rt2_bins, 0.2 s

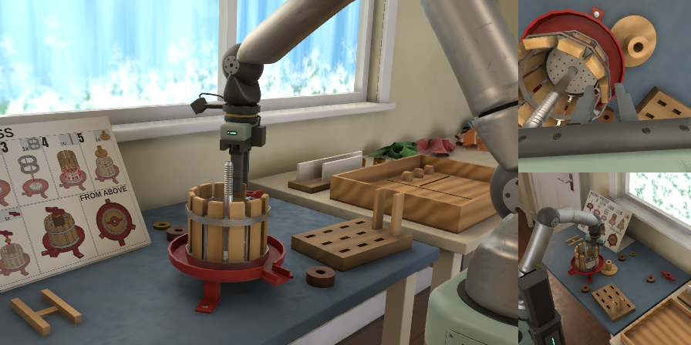R 104 -502 173, 0 0 -100, -87 -50 0, 26. Base. Camera 787 207 434, -70 -67 -23, -70 71 3

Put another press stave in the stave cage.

0 127 128 140 128 128 118 195 128 128 128
